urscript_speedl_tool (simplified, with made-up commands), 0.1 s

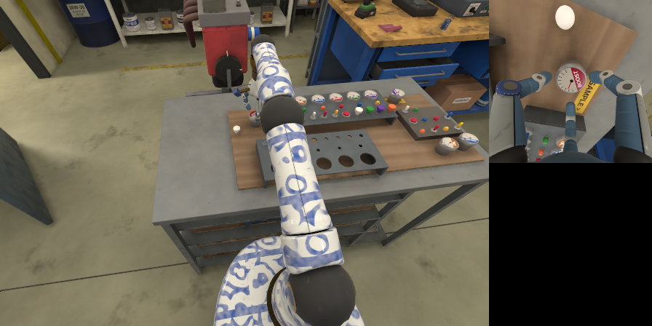R 53 601 712, -1 100 2, 6 -2 100, 66, tips 0 -41 147, 35 20 147, -35 21 147. Base. Camera 1542, 0 80 60, 100 0 0

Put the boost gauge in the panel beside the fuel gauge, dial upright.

speedl(in_tool([0.029, -0.002, 0.051, 0.00, 0.00, 0.00]), a=5)
rq_move(137)
set_thumb([0.000, 0.000, 0.000])
set_index([0.000, 0.000, 0.000])
set_middle([0.000, 0.000, 0.000])
set_base([0.000, 0.000, 0.00])
